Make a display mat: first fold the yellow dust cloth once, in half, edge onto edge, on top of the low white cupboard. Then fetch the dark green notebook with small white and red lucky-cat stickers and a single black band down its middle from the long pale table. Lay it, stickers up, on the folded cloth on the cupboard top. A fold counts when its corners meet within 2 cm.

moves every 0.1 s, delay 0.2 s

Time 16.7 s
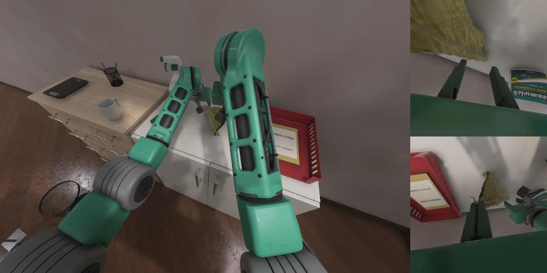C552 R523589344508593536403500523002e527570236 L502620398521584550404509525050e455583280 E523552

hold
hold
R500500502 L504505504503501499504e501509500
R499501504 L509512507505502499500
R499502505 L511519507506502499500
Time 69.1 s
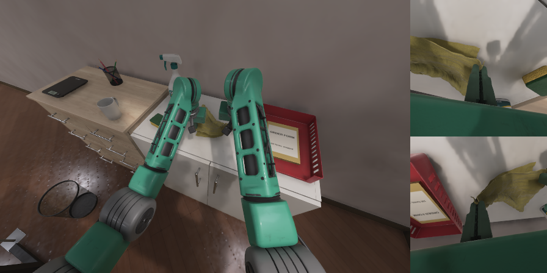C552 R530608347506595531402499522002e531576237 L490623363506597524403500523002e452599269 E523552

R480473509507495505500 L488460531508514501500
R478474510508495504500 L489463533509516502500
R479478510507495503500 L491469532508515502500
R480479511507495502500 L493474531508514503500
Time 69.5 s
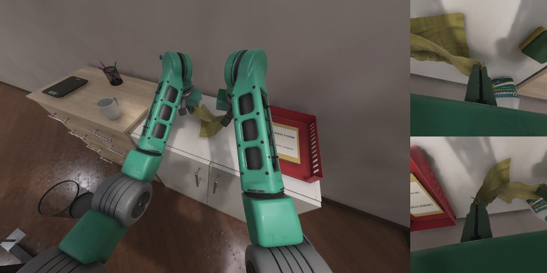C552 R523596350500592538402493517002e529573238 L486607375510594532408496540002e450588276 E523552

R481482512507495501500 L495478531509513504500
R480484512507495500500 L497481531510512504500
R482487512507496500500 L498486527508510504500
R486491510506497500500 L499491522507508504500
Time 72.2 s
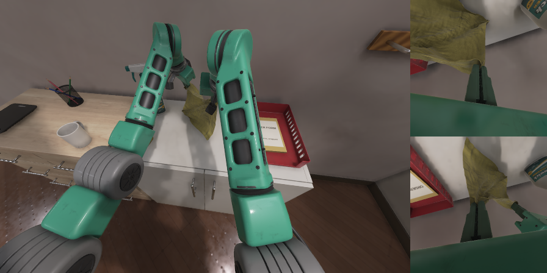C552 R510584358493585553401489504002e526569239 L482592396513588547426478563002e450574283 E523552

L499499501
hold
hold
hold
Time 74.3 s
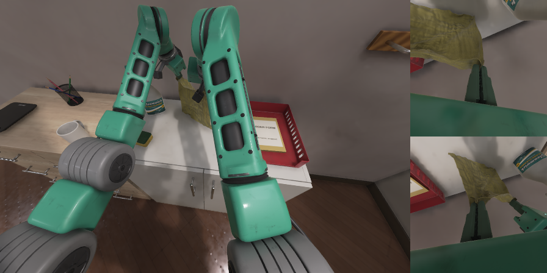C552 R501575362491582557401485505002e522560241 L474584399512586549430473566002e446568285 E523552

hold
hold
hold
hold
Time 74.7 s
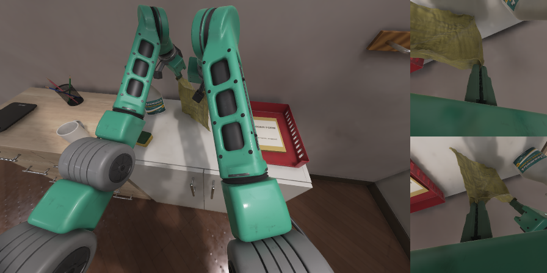C552 R501575362491582557401485505002e522560240 L474584399512586549430473566002e446568285 E523552

hold
hold
hold
hold
hold
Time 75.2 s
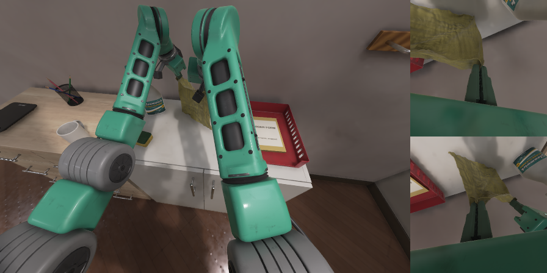C552 R501575362491582557401485505002e522560240 L474584399512586549430473566002e446568285 E523552

hold
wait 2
R494501496499500501500 L497500497
R488502491498500502500 L493500495
R485504488 L492501494500500501500
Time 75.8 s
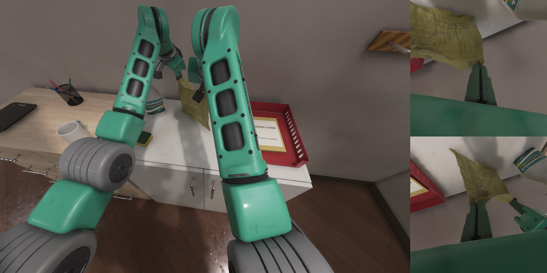C552 R501575362491582557401485505002e522560240 L474584399512586549430473566002e446568285 E523552

R486506489499499501500 L493502495
R491509493499499501500 L497504497
R497511498 L499507500
R506517505501500500500 L505511504501500499500
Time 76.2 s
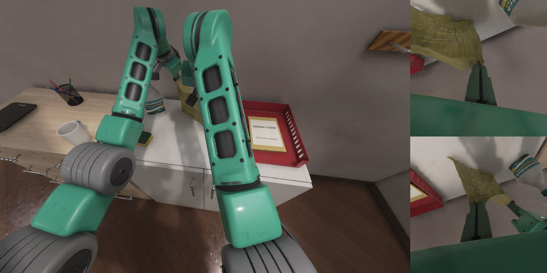C552 R496577358489583555402483505002e520564239 L472584397512586549430472566002e445572284 E523552

R514522511502500499500 L511517509502500499500
R521528515502500498500 L516523512503500498500
R525530518503500498500 L520526514505500498500
R526530519504500498500 L520526515506500497500
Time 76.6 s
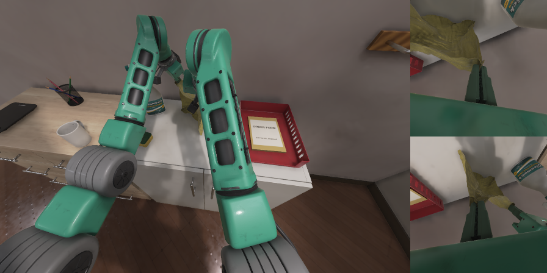C552 R499585360489582556401484504002e522570239 L474590399512586550430472565002e446575284 E523552

R527528519505500497500 L522526516506500497500
R528524520507499496500 L523523517508500496500
R529524521507499496500 L525522519510500495500
R526523519507499497500 L523522517510499494500
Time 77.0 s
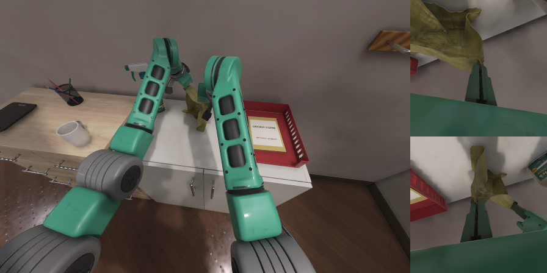C552 R508596367492580560401487504002e525574240 L482600405515582556428470563002e448578283 E523552

R521523516506499497500 L520523514508499494500
R510525507 L510525506503498496500
R501527499 L500526498499497497500
R492528491498499500500 L491526491494496498500
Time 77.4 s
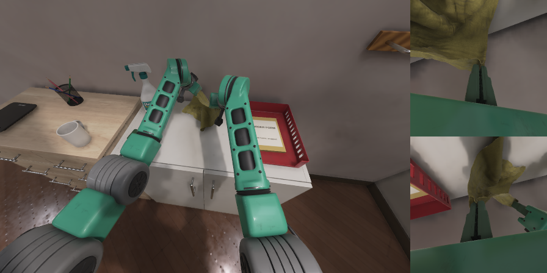C552 R520607375495574567400493501002e530579240 L492610412521572566425468558002e450584282 E523552

R487528487496499501500 L487524486491495499500
R484525485495500501500 L485519485489494500500
R483523484493500501500 L485517484489494500500
R483517485493499501500 L485512486489495500500
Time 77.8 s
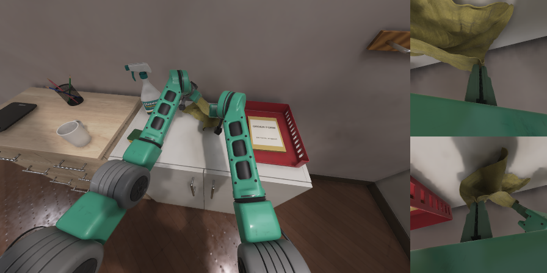C552 R516619372494576564400492500002e528587237 L488621408519578560421476556002e449588281 E523552

R486512487493499501500 L487509488491495500500
R492507493 L493502494495497500500
hold
L500500500499500500500
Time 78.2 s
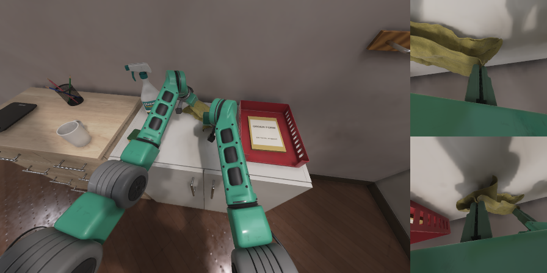C552 R510626366492582557400491500002e526588237 L483625403514585550417483552002e448588281 E523552

hold
hold
hold
hold
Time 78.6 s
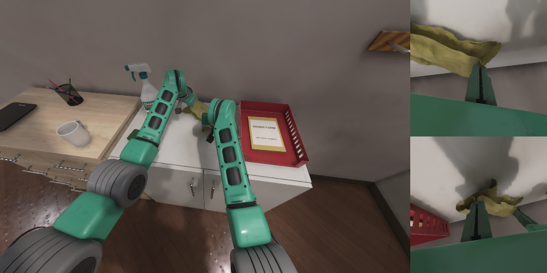C552 R510626366492582557400490500002e526588237 L483626402514586549416484552002e448587282 E523552

R500489500500501500500 L500490500501502501500
R499477500 L499480500502503502500
R497464501501502501500 L498469501503504502500
R496460501 L497467501503505503500
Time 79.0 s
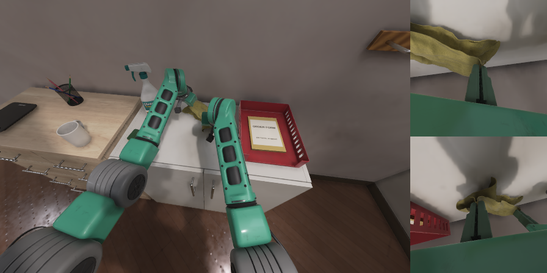C552 R510621366493582557400490501002e526586237 L482621402514585550418482554002e448586282 E523552

R495457501500502502500 L495464501503505503500
R494457501500502502500 L494466501502505503500
R493456500 L494466501501504503500
R491455499500501502500 L493467500500504503500
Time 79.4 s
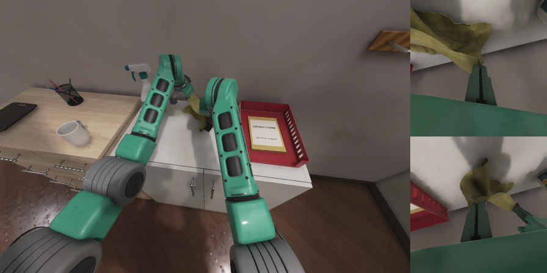C552 R508604366492581558401488504002e525578239 L480607403515584553423476559002e447583282 E523552

R489451497 L491466496499503503500
R488450495500500502500 L488467493499503503500
R485451493500500502500 L486470490498503503500
R483459491499500502500 L484474488498502503500
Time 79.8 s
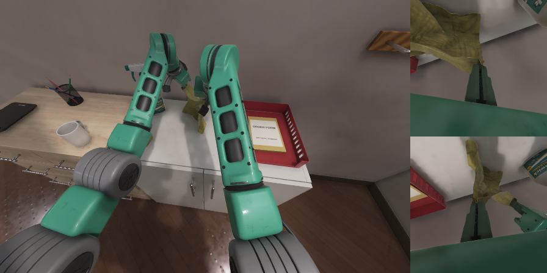C552 R503584365491581558401486504002e523566241 L477593401513585552427473563002e446576284 E523552

R482471490 L484481488498501503500
R483484489499500501500 L485490488497501503500
R483495486498500501500 L485498488496500502500
R483499485497500501500 L485500489497500502500
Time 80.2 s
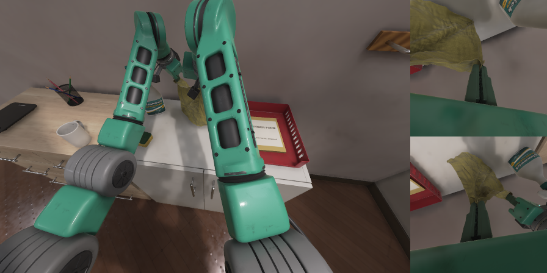C552 R497571361489581557401484504002e521559240 L471585397511586549429472565002e445574284 E523552

R485502487496500501500 L487501491497500502500
R487503489496499501500 L491500492497500501500
R493502494 L495500495
hold
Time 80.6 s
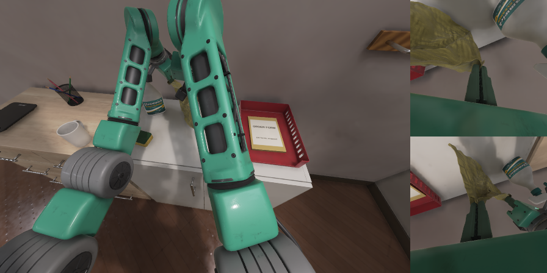C552 R490571356488583554402483505002e518560239 L465585393509589545430473567002e443575283 E523552

hold
hold
R500500500
hold
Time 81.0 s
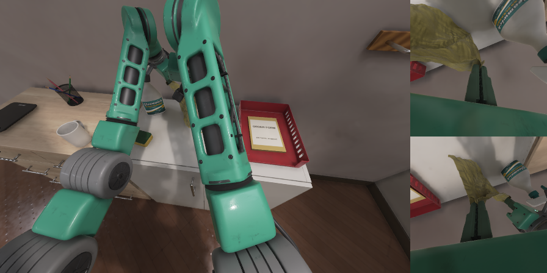C552 R489571355487584553402482504002e517560239 L464585392509589544430474567002e442575283 E523552

hold
hold
hold
hold
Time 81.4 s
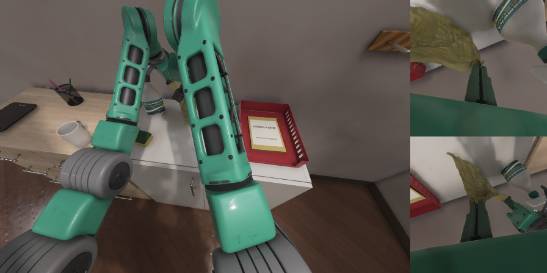C552 R489571355487584553402482504002e517560239 L464585392509589544430474567002e442575283 E523552

hold
hold
hold
hold
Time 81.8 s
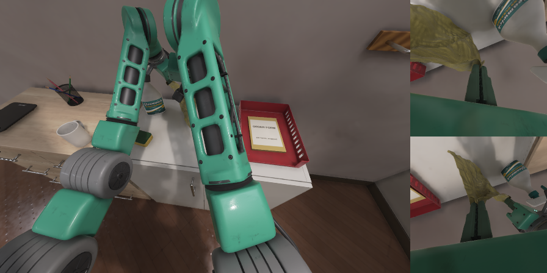C552 R489571355487584553402482504002e517560239 L464585392509589544430474567002e442575283 E523552

hold
hold
hold
hold
hold
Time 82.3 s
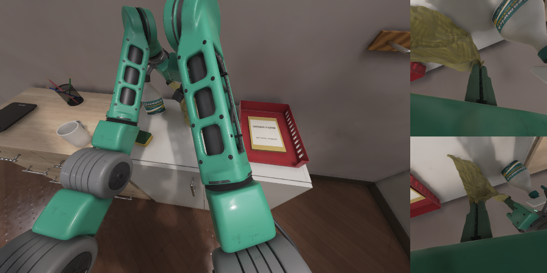C552 R489571355487584553402482504002e517560239 L464585392509589544430474567002e442575283 E523552

hold
hold
R499506497 L500501500
R498512495499501500500 L499502500
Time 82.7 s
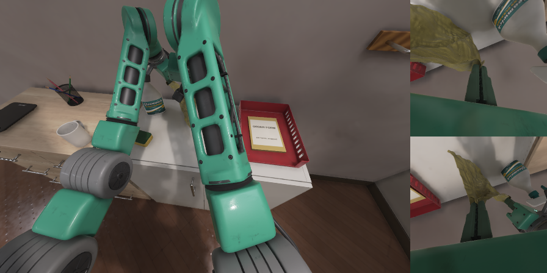C552 R489571355487584553402482504002e517560239 L464585392509589544430474567002e442575283 E523552

R499518496 L500503500
R501517499 L501502502
R509516505501500500500 L508502506501500499500
R517512511502500499500 L514502510502500499500
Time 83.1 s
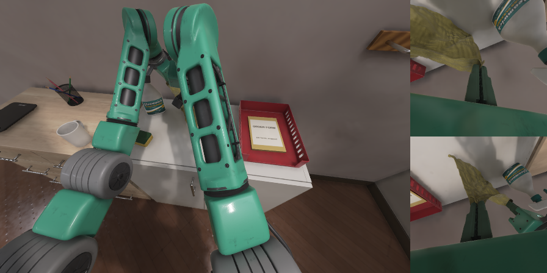C552 R489576353488584552402483505002e517565238 L464586392509589544430474567002e442575283 E523552

R522511514503501499500 L518503513503500498500
R521511515503501499500 L518504514504500498500
R520514514502501499500 L516509513504500498500
R519516513502500498500 L516512512504500498500
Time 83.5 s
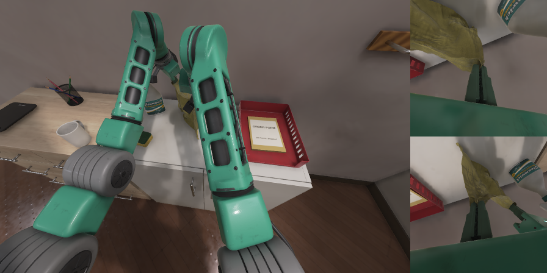C552 R497583359489583555401484506002e520569239 L471587397511587548430473566002e444574284 E523552

R519519513502500498500 L517516513505501498500
R518521513503500498500 L517519512505501498500
R518523513503500499500 L517524512505500498500
R519525513504500498500 L517524513506500497500
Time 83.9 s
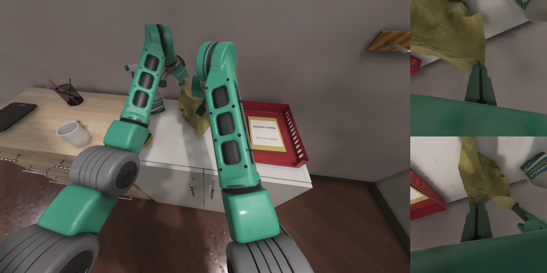C552 R505590364492581558401486505002e523572240 L478594402514584553429471565002e447576284 E523552

R522524516505499497500 L520524515508500496500
R524522518507499497500 L523522517509500495500
R525521519508499497500 L523522517509499495500
R523522517507498496500 L520522515508499495500
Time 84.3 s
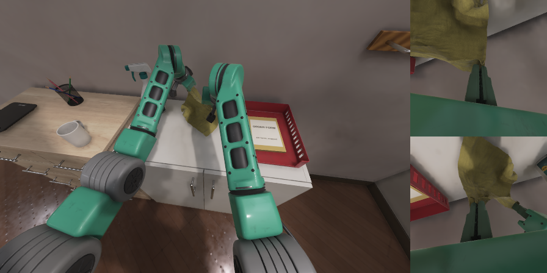C552 R512599370494578562401489503002e526575240 L485603407517578560428469562002e448580283 E523552

R513524510 L512523508505499496500
R504526502 L503526501500498497500
R494528493499500500500 L494526493495496498500
R487527488497500501500 L488525487491494498500
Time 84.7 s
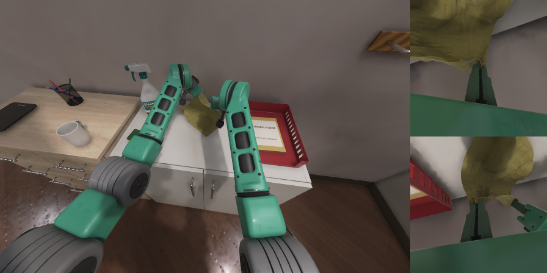C552 R520610375495574567400493501002e530582240 L492614412521572566424469558002e450586282 E523552

R484526485495499501500 L485522484489494499500
R483523484493499501500 L484518484488494500500
R484517485492499501500 L485511486489494500500
R486511488493500501500 L488507488490495500500
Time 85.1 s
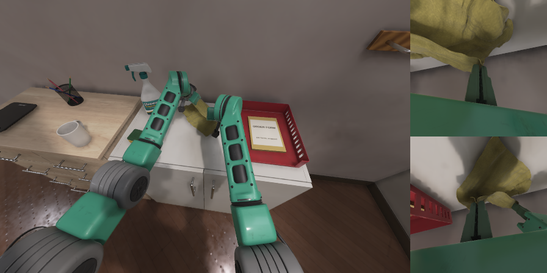C552 R514621369494578562400492500002e528588237 L486623406517581556419478555002e449588281 E523552

R492507492 L493504493494497500500
R497503497498500500500
hold
hold
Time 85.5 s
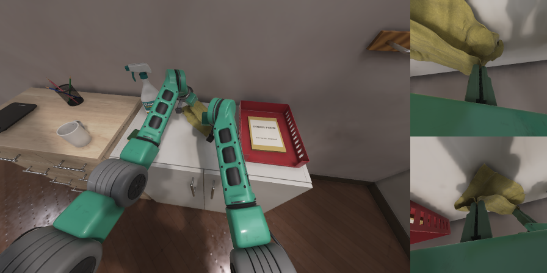C552 R510625366493582557400491501002e526588237 L483625403514586550417483553002e448587282 E523552

hold
hold
hold
R495503501499500497500
R489508503498499495500
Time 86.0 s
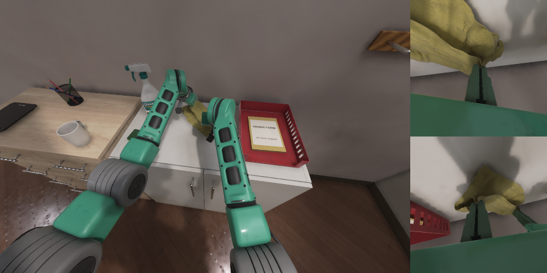C552 R510625366493582557400491501002e526588237 L483625403514586550417483553002e448587282 E523552

R485511504497499494500
R486514503497499494500
R489514502 L500500500
R493514500
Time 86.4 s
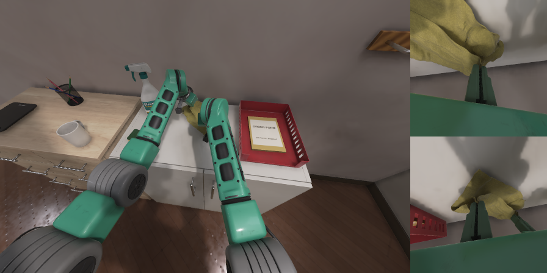C552 R506628367498584554400498500002e522579240 L483625403514586550417483553002e448587282 E523552

R497512499
R498509499
R499505499
hold
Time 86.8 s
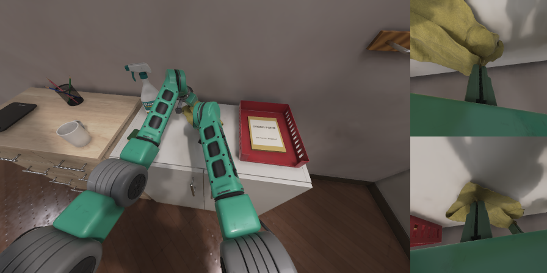C552 R503634367500585553400500499002e521578240 L483625403514586550417483553002e448587282 E523552

R500500500
hold
hold
hold
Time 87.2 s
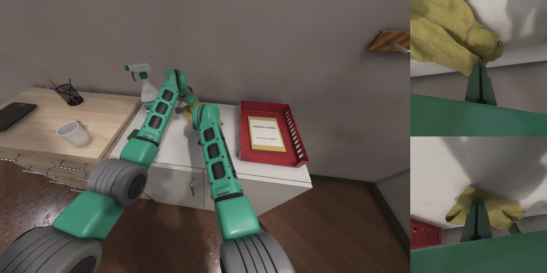C552 R503634367500585553400500499002e521579240 L483625403514586550417483553002e448587282 E523552

R500501500
hold
R500502500
hold
hold
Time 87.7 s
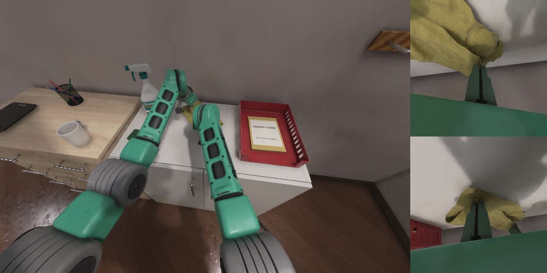C552 R503635367500585553400500499002e521579240 L483625403514586550417483553002e448587282 E523552

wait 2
R500501500
hold
R500501500
R500501500
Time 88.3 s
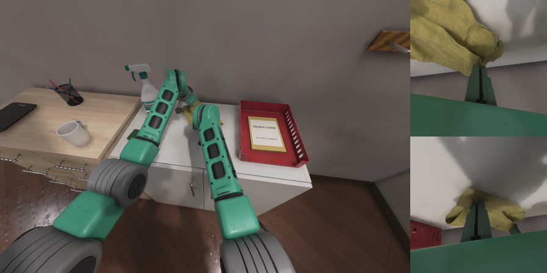C552 R503635367500585553400500499002e521579240 L483625403514586550417483553002e448587282 E523552

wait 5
R500501500
R500502500
hold
hold
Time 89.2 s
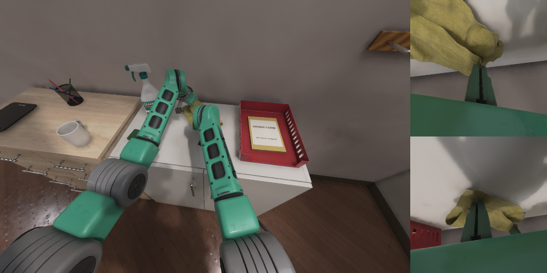C552 R503636367500585553400500499002e521579240 L483625403514586550417483553002e448587282 E523552

R502502498
R505502496
R507502494
R507502494
R507502494
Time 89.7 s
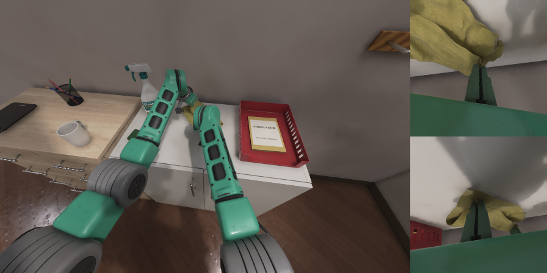C552 R504636366500585553400500499002e521583239 L483625403514586550417483553002e448587282 E523552

R508502494
R507502495
hold
hold
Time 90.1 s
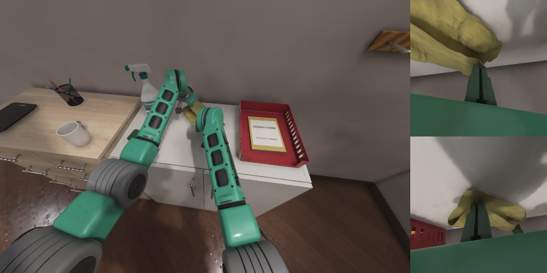C552 R506636364499584553400500499002e523588237 L483625403514586550417483553002e448587282 E523552

hold
L496505495496502499500
L493510490493503498500
L490515489492504498500
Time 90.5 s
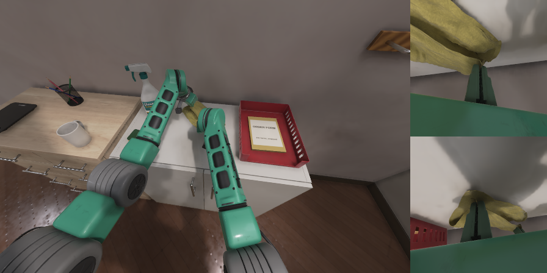C552 R507636364499585553400500499002e523589237 L483625403514586550417483553002e448587282 E523552

L492517489493504499500
L494516492495503499500
L496515495
L498512498
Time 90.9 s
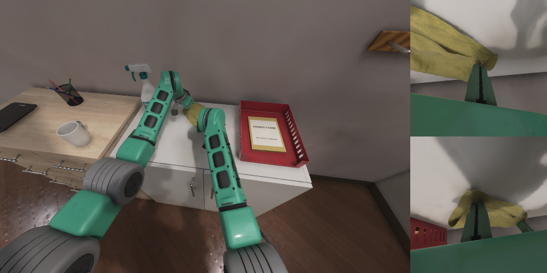C552 R507636364500585553400500499002e523589237 L480631399518590540419491558002e445586283 E523552

L499509499500500500507
L499503501
L497501501500500500514
L496499502
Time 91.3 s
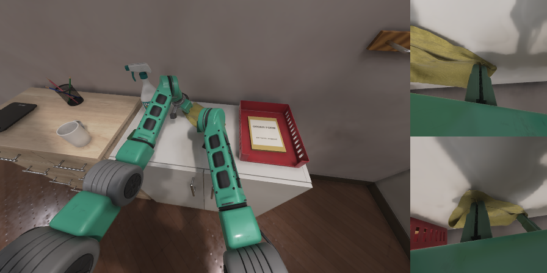C552 R507636364500585553400500499002e523589237 L478636398519590538420492559002e444588282 E523552

L496499501500500500520
L496498502
L496499501500499500513
L496499501
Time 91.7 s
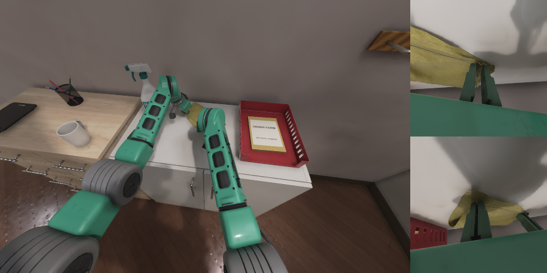C552 R507636364500585553400500499002e523589237 L477635398520590538420492560021e444588283 E523552

L497499501500500500500
hold
hold
hold
